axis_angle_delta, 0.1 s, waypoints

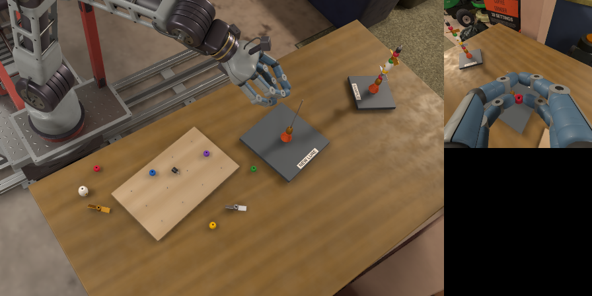R 832 364 227, 60 55 -58, 67 -74 0, 0, tips 18 -6 146, 18 7 147, -18 14 147, -18 -12 147. Camera 1207 -160 1011, -35 37 -86, 58 81 11

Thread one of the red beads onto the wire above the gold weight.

position: 1.6 4.7 -0.2; rotation: 0.02 -0.09 -1.00 5.0; thumb: 0.0 0.2 -0.2; index: 0.0 -0.4 -0.2; middle: 0.0 -0.6 -0.2; ring: 0.0 0.7 -0.2
